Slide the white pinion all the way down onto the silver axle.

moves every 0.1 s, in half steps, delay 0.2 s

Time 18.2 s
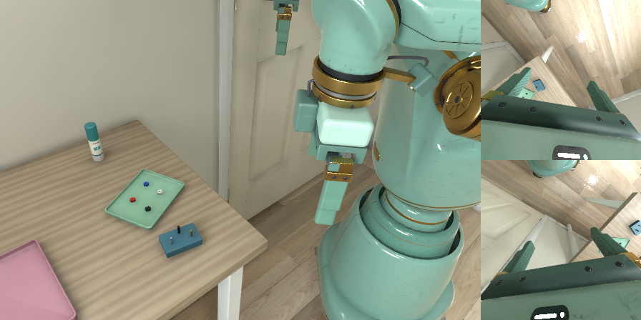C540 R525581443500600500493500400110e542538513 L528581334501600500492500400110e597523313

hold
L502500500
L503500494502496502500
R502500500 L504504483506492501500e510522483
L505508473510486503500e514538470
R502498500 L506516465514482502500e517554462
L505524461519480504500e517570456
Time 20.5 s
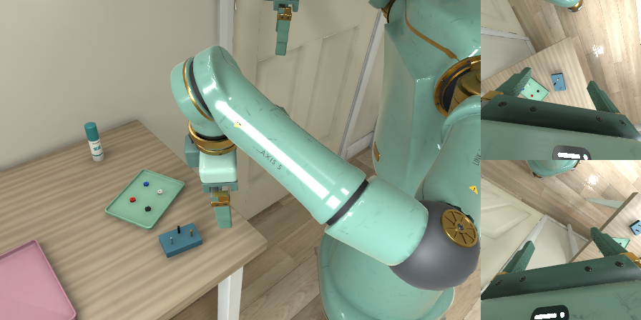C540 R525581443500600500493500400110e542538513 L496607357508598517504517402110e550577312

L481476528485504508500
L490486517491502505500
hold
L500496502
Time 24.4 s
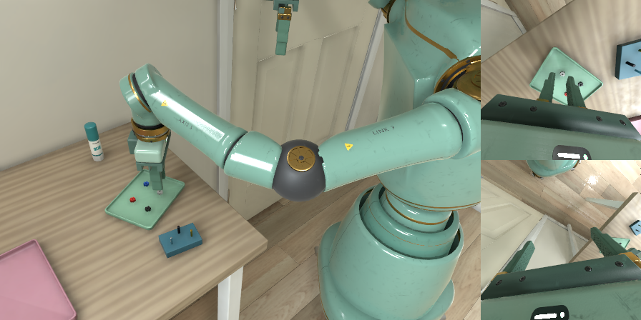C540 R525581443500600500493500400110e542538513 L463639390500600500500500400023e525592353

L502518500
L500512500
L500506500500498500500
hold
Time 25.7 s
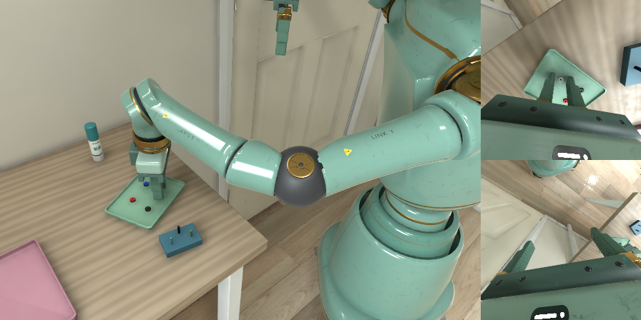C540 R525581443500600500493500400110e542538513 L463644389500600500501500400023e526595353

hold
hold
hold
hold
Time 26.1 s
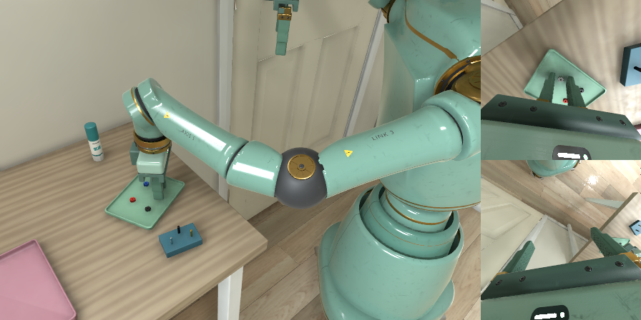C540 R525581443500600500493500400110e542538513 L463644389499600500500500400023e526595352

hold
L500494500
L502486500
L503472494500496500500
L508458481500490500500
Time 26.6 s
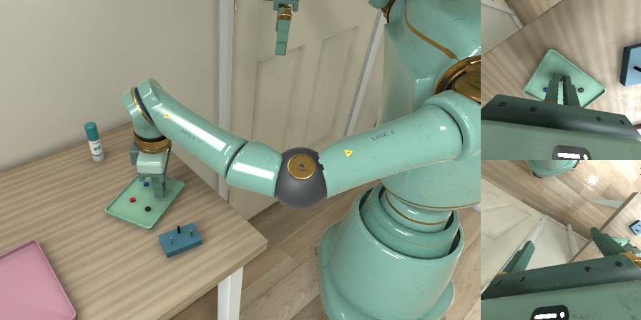C540 R525581443500600500493500400110e542538513 L463644389499600500501500400010e526595352

L512450464500484500500
L519448443500480498500
L525454426500478498500
L528464416500476498500
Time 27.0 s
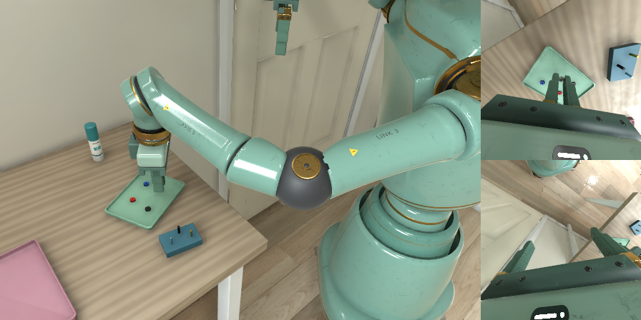C540 R525581443500600500493500400110e542538513 L464636385499600500507500400010e526591348

L528478414500476498500
L526488416500476498500
L523496425500476500500
L521504439500478500500
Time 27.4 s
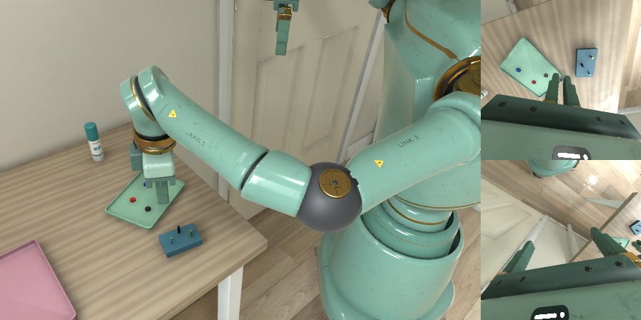C540 R525581443500600500493500400110e542538514 L469629368499600500524500403010e532587334

L515508458500484500500
L508512479500490498500
L503510492500494500500
hold
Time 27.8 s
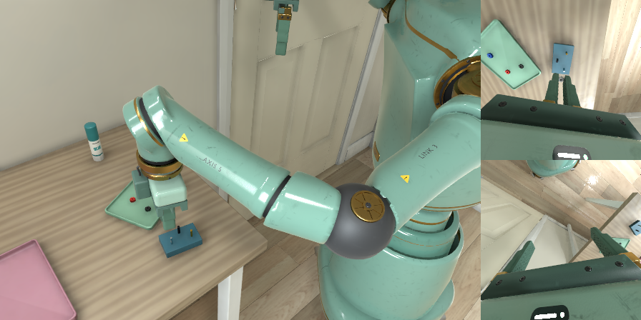C540 R525581443500600500493500400110e542538514 L474629355499600500539500408010e539587324

hold
hold
hold
hold
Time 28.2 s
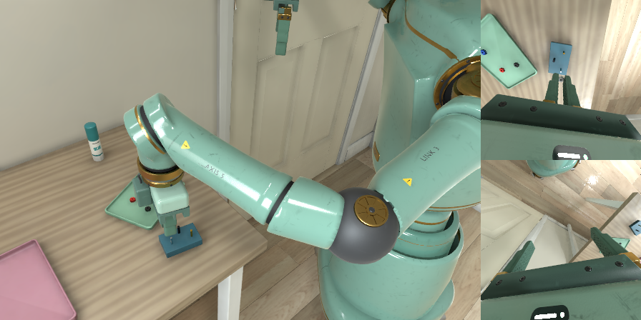C540 R525581443500600500493500400110e542538513 L474631354499600500541500409010e539587324

hold
hold
hold
hold
hold
L500498502
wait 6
L502500500
L502506500
L502508500
L502510502
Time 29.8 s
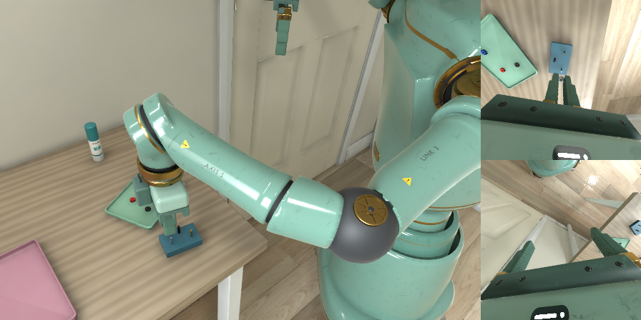C540 R525581443500600500493500400110e542538513 L474631354499600500541500409010e539587324

L504510502
L504510502
L502508500
L502508500
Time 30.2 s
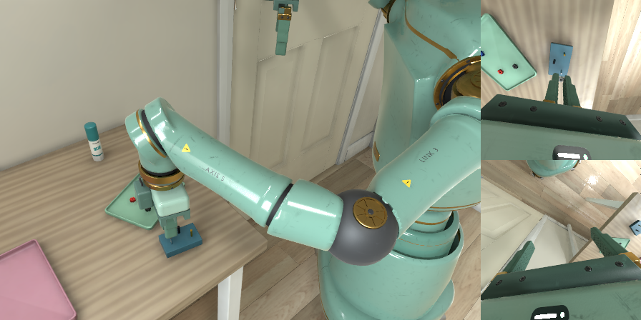C540 R525581443500600500493500400110e542538513 L474633354499600500541500409010e539588324

L502510502
L500510500
L500508500
L502504500
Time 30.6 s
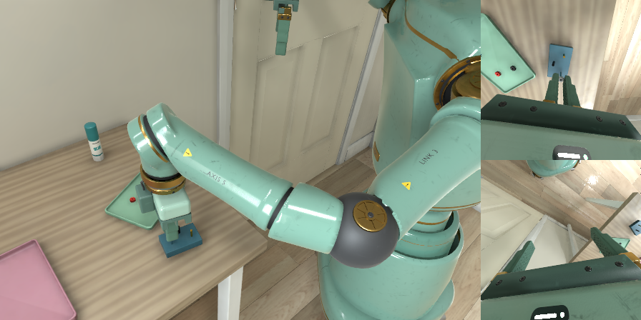C540 R525581443500600500493500400110e542538513 L474635354499600500541500409010e540589324

L502502500
L502502500
L500504500
L500504500
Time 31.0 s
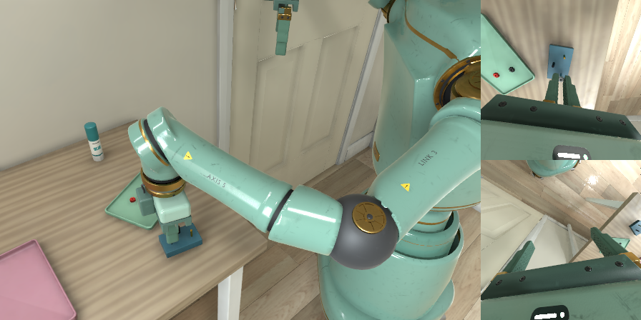C540 R525581443500600500493500400110e542538513 L474636354499600500541500409010e540590324

L500508500
L500510500
L502510500
L502510502
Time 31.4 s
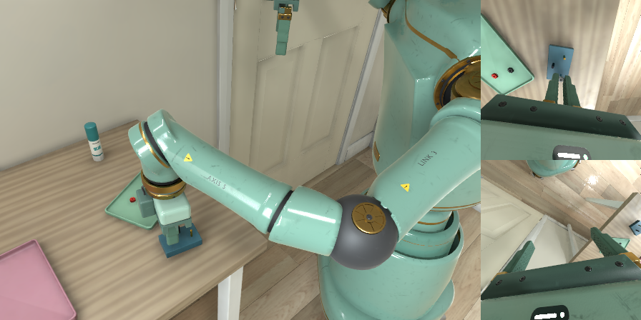C540 R525581443500600500493500400110e542538513 L474638354499600500541500409010e540590324

L500510500
L500508500
L502504500
L502502502
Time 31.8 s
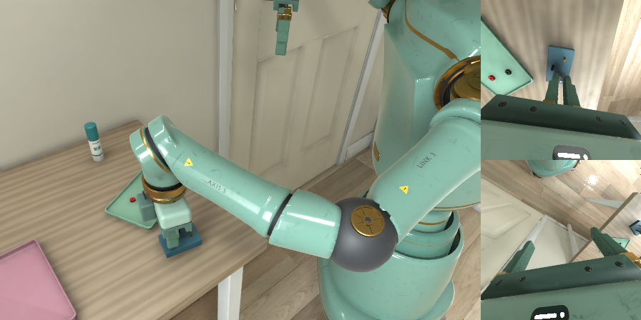C540 R525581443500600500493500400110e542538513 L474640355499600500541500409010e540592324

hold
L500500500
L500500500
hold
hold
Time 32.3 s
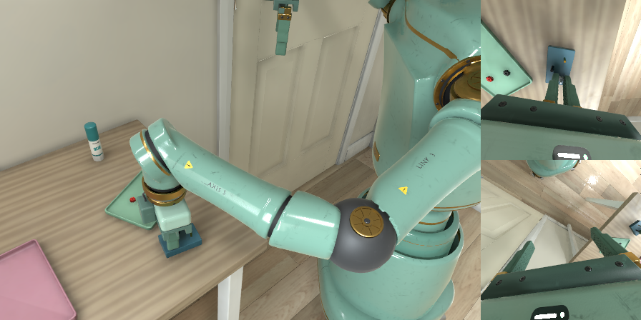C540 R525581443500600500493500400110e542538513 L474641354499600500541500409010e540592324

L502500500500500500510
hold
L502498500
hold
hold
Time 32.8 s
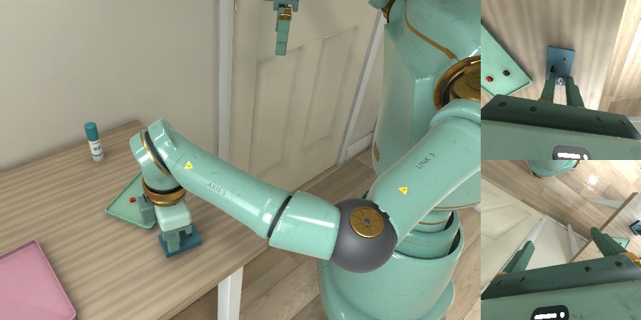C540 R525581443500600500493500400110e542538513 L474641354499600500541500409020e540592324

hold
L500492500
L500480500
L502460502
L506440501
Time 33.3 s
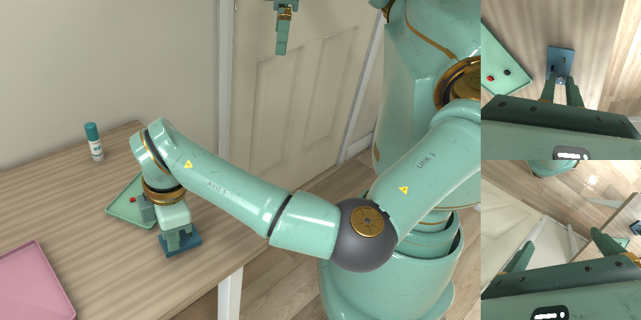C540 R525581443500600500493500400110e542538513 L474640354499600500541500409020e540592324

L510426501e497470494
L516420502
L521430504
L523446503
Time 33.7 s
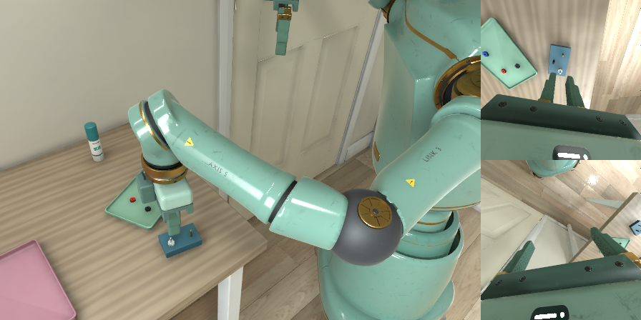C540 R525581443500600500493500400110e542538513 L475627355499600500541500409020e540587323

L519466504
hold
hold
hold
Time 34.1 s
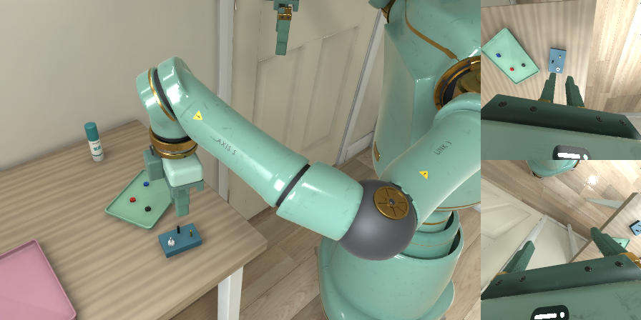C540 R525581443500600500493500400110e542538513 L479617355499600500541500409020e541580321

hold
L502498500
hold
hold
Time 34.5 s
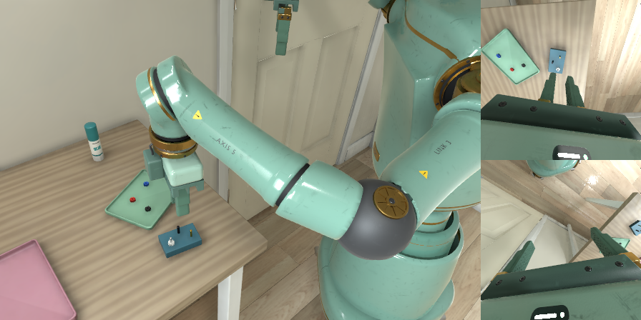C540 R525581443500600500493500400110e542538513 L479618355499600500541500409020e541580321

hold
hold
hold
hold
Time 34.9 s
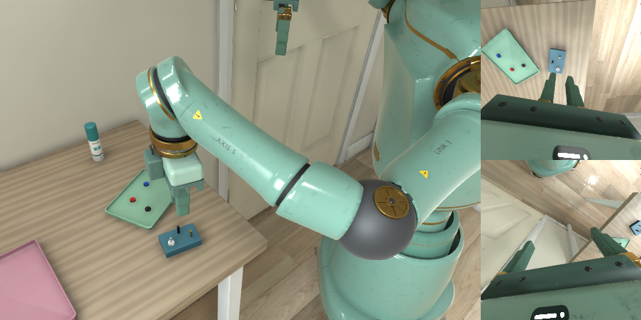C540 R525581443500600500493500400110e542538513 L479617355499600500541500409020e541580321

done
